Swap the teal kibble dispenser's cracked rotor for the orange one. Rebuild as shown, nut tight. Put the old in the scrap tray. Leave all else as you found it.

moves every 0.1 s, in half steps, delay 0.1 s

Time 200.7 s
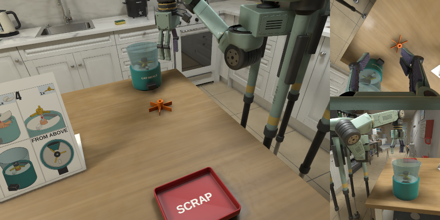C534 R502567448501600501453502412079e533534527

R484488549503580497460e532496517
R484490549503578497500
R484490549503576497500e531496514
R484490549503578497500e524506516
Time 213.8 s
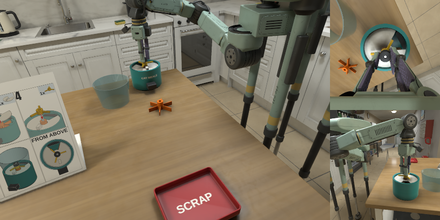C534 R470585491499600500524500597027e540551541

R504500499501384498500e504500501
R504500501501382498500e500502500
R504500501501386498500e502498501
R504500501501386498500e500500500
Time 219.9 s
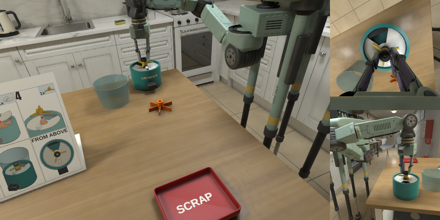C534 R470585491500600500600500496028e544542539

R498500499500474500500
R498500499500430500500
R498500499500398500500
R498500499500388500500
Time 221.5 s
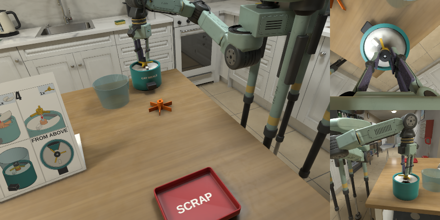C534 R470585491500600500406500535028e541550541

R503500499500386500500e502498501
R502500501501384498500e498502499
R502500501501384498500e501496498
R502500501501384498500e500500500
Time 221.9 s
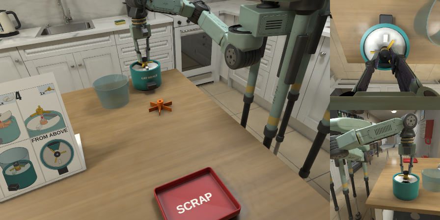C534 R470585491500600500411500454028e540550541

R502500501501386498500e503492499
R502500501501384498500e498502499
R502500501501386498500e501496498
R501500503501384498500e494508500
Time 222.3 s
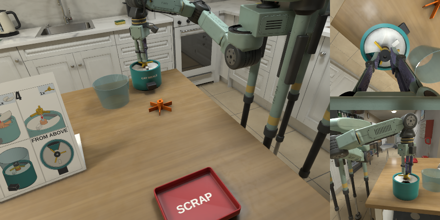C534 R470585491500600500474500403028e541550541

R501500503501408498500
R501500503500454500500
hold
hold
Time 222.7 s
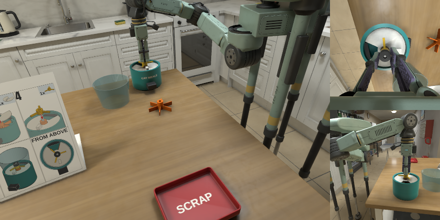C534 R470585491500600499526499403028e539552541

R500500500500500500500
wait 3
R500500500500500500510
hold
hold
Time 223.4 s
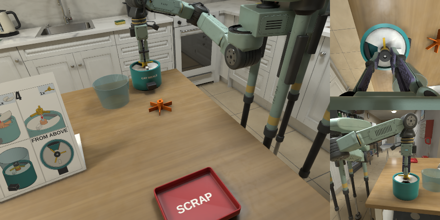C534 R470585491500600500527500404029e539553541

hold
R500500500500504500500
R502500501501540498500
R501500503501584498500
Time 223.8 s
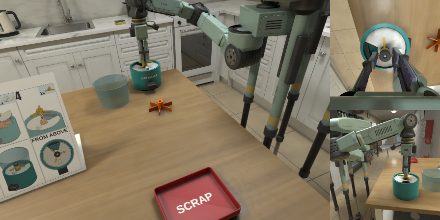C534 R470585491500600500523500403038e539553541

R501498503500608500500
R502498501500612500500e526454492
R500500500500614500500
R501500498500616500500e513472492
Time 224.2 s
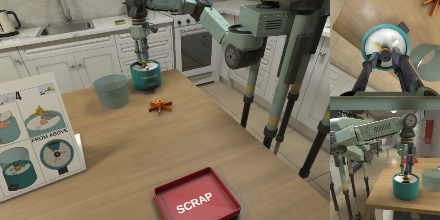C534 R470585491500600500449500414038e543545540

R501500498500614500500e508488496
R500500500500616500500e500502500
R500500500500618500500e499502502
R501500498500616500500e499502502
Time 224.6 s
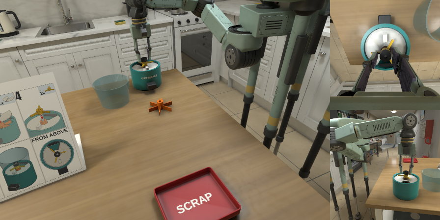C534 R470585491500600500402500481038e545541539

R501500498502614501500e497504501
R500500500500614500500e501498498
R498500499500614500500e500498500
R500500500500616500500e503494499
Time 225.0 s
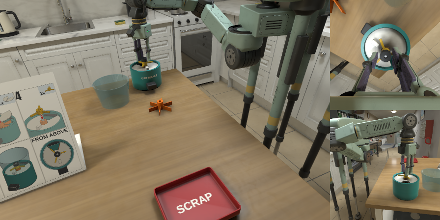C534 R470585491500600500419500559038e545542539

R499500497500616500500e497504501
R500500500500616500500e498504499
R498500499500614500500e498502499
R499500502502614501500e497504501
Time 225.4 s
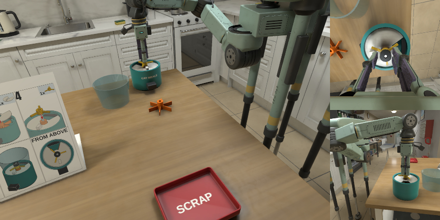C534 R470585491500600500490500600038e544542539

R500500500500616500500e501496498
R498500499500616500500e500498500
R497498501500614500500e501496498
R499500502500614500500e497504501
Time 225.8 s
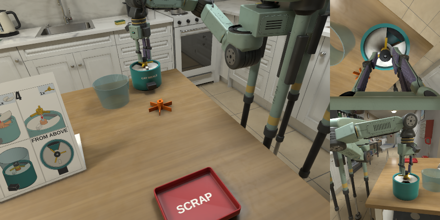C534 R470585491500600500567500574038e544541539

R499500502500616500500e499504502
R500500500500612500500e497504501
R500500500500578500500
R500500500500534500500
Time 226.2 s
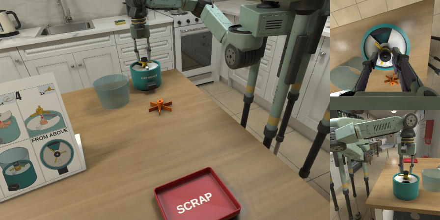C534 R470585491500600500600500503038e544542539

hold
R500500500500500500483
hold
hold
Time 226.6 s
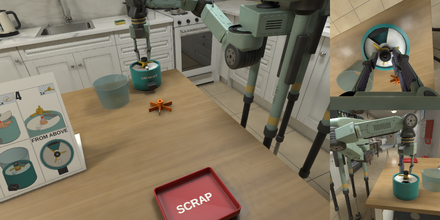C534 R470585491500600500600500496036e544541539

hold
hold
hold
hold
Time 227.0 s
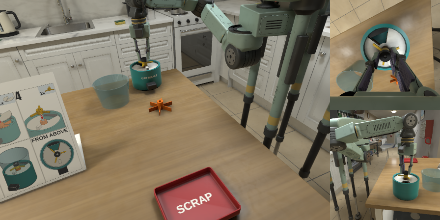C534 R470585491500600500600500497028e544541539

R500500500500500500490
R500500500500498500500
R500500500500464500500
R500500500500418500500
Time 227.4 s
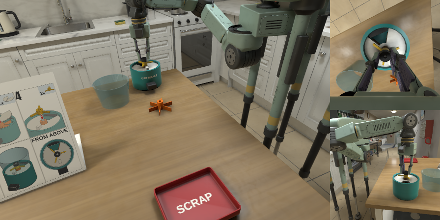C534 R470585491500600500600500500027e544541539

R501500498500392500500
R501500498500384500500e476546509
R501500498500384500500e488524504
R501500498500386500500e495512503
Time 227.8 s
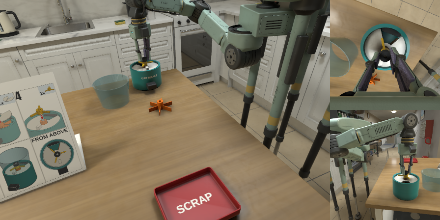C534 R470585491500600500579500562027e541549541

R501500498500386500500e502500501
R501500498500386500500e499504502
R503500499500386500500e502498501
R503500499500382500500e499504502
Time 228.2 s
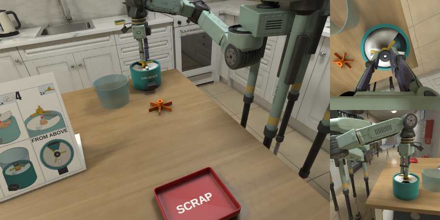C534 R470585491500600500497500600027e540550541

R503500499500386500500e501496498
R502500501501386498500e500500500
R502500501500384500500e504494499
R502500501500386500500e500502500
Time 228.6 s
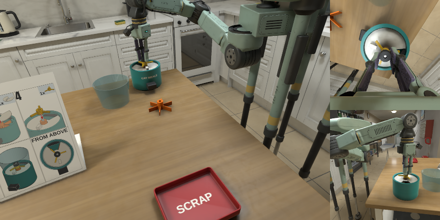C534 R470585491500600500424500565027e540550541

R502500501501386498500e503496499
R502500501501384498500e497504501
R502500501500386500500e502496501
R502500501500384500500e497504501
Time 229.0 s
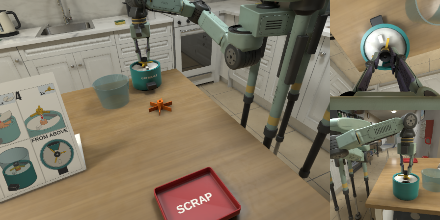C534 R470585491500600500401500487027e541550541

R502500501500386500500e501498498
R501500503500386500500e498504499
R501500503500384500500e501496498
R499500502500384500500e496504501
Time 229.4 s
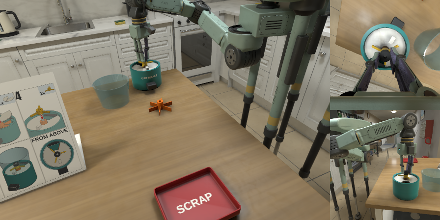C534 R470585491500600500443500418027e541550541

R500500500500388500500e498498499
R500500500500388500500e496506501
R500500500500424500500
R499500502500466500500
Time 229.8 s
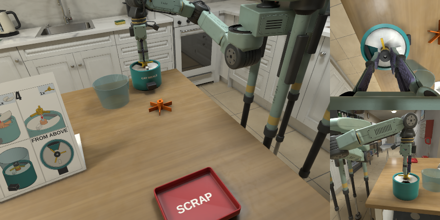C534 R470585491500600500519500402027e540550541

hold
hold
R500500500500502500510
hold
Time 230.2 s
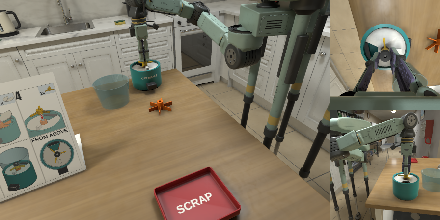C534 R470585491500600500526500403027e540552541

hold
hold
R500500500500502500500
R500500500500536500500
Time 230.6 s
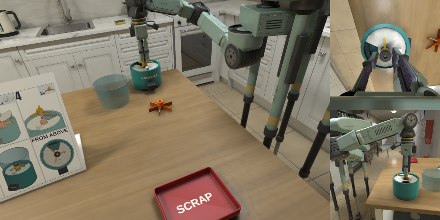C534 R470585491500600500525500403038e540552541

R502500501500582500500
R502500501500610500500
R502500501500614500500e523452489
R500500500500614500500
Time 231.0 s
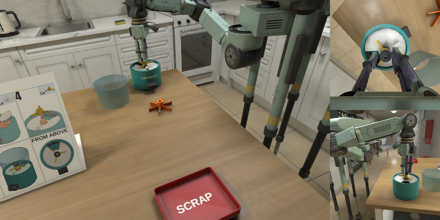C534 R470585491500600500467500406038e542547541

R501498498500614500500e511480493
R501500498500616500500e503498499
R500500500500616500500e499504502
R500500500500614500500e499506504
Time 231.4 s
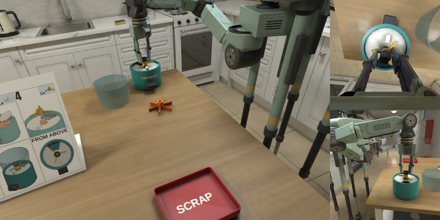C534 R470585491500600500408500461038e545542539

R501500498500614500500e502498501
R499500497500616500500e501498498
R500500500500614500500e503494497
R500500500500614500500e499504502
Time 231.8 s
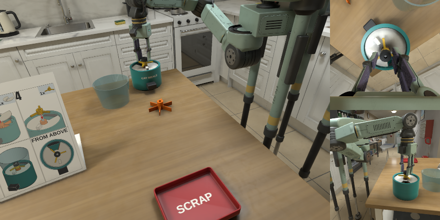C534 R470585491500600500409500542038e545541539

R500500500500614500500e497502501
R499500497500614500500e498500499
R498500499502616501500e497504501
R498500499502614501500e498500499
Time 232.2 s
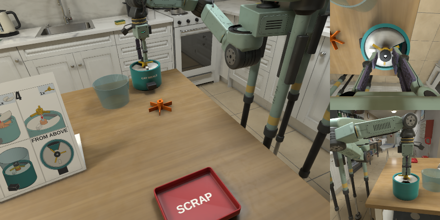C534 R470585491500600500469500595038e545541539

R500500500500616500500e497504501
R500500500500616500500e503496499
R499500502500616500500e500500500
R499500502500614500500e500500500
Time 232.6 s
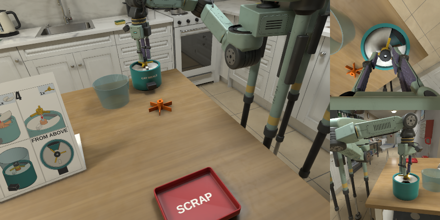C534 R470585491500600500550500587038e544541539

R497500501500616500500e500500500
R498500499500618500500e497504501
R500500500500614500500e500500500
R500500500500576500500
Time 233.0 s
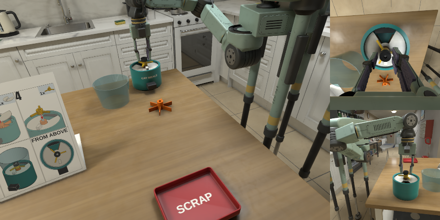C534 R470585491500600500595500530038e544542539

R499500502502532501500
hold
R500500500500500500484
hold
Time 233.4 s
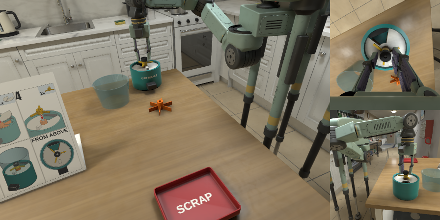C534 R470585491500600501600500496037e545540538

hold
hold
R500500500
hold
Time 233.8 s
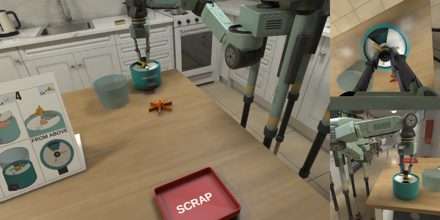C534 R470585491500600500600500496028e545540538

hold
R500500500500500500490
R500500500500498500500
R500500500500462500500
R501500498500418500500
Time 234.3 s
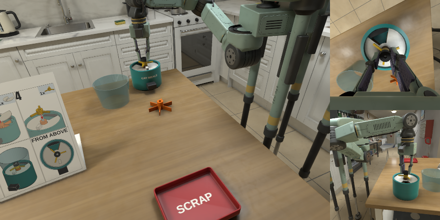C534 R470585491500600500600500497027e545540538

R501500498500394500500
R501500498500386500500
R501500498500384500500
R501500498500384500500e491518503
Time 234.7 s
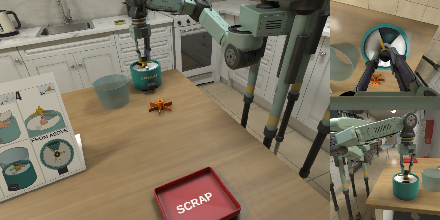C534 R470585491500600500579500561027e541548540

R503500499501384498500e498502499
R503500499500384500500e503496499
R502500501501386498500e500500500
R502500501501384498500e500498500
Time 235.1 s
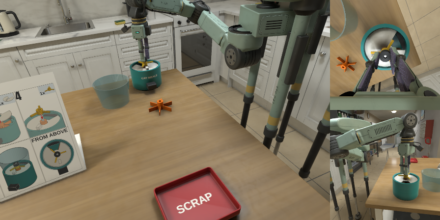C534 R470585491499600500508500600027e540550541

R502500501500386500500e504492499
R502500501500386500500e502498501
R502500501500386500500e502500501
R502500501500384500500e498504499
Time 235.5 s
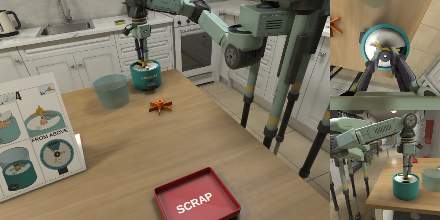C534 R470585491500600500431500573027e541550541

R502500501500384500500e503496499
R502500501500386500500e497504501
R502500501500386500500e500498500
R501500503500384500500e497506501
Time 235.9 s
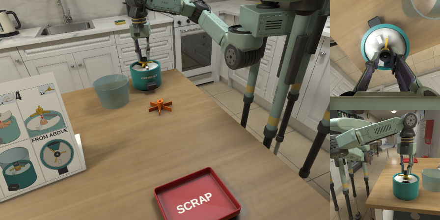C534 R470585491500600500400500499027e541550541

R501500503500386500500e501498498
R499500502500384500500e498502499
R500500500500386500500e500498500
R500500500500384500500e497504501
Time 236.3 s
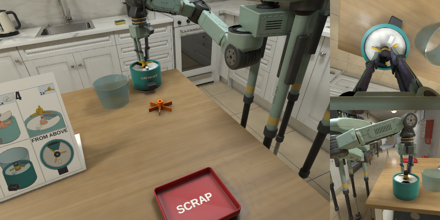C534 R470585491500600500434500425027e541550541

R500500500500384500500e500500500
R499500502500390500500e498502499
R500500500500424500500
R500500500500468500500
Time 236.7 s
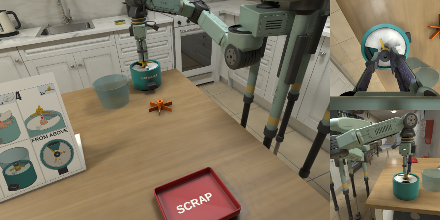C534 R470584491500600500512500401027e540550541

hold
hold
R500500500500500500510
hold
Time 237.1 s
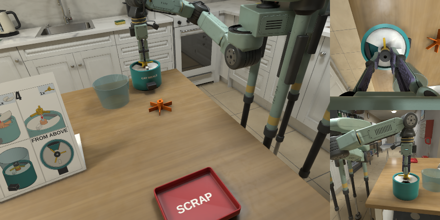C534 R470584491500600500526500403027e540551541

hold
hold
R500500500500504500500
R500500500500538500500
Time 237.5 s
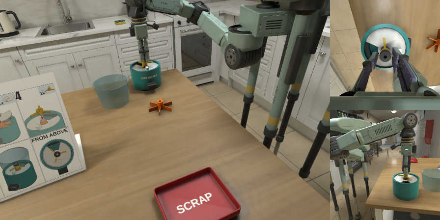C534 R470584491500600500526500403037e540551541

R502500501500582500500
R502500501500606500500e521458492
R502500501500614500500
R500500500500614500500e518466491
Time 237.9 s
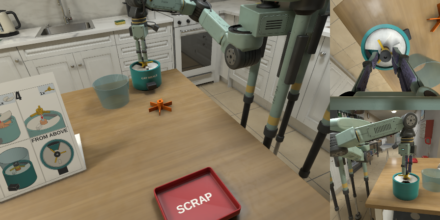C534 R470585491500600500478500403037e542546540

R500500500500616500500e510484495
R501500498500616500500e502502501
R501498498499616502500e503496499
R501500498499616502500e502498501
